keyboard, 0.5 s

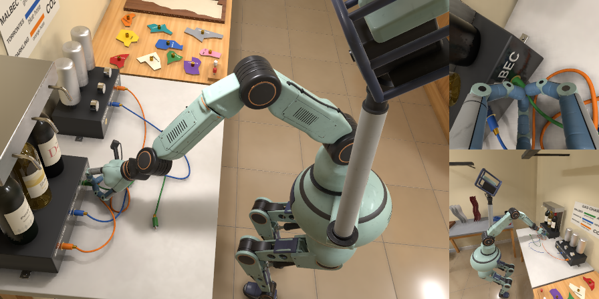R -276 1010 716, -74 66 13, 67 75 3, 2, tips 0 -6 129, 10 4 134, -10 4 133. Base. Camera 1831, 9 75 66, 99 -12 0

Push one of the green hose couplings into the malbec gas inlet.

> d7 s1 z19 thumb 0 -16 6 index 22 13 9 middle -21 13 9
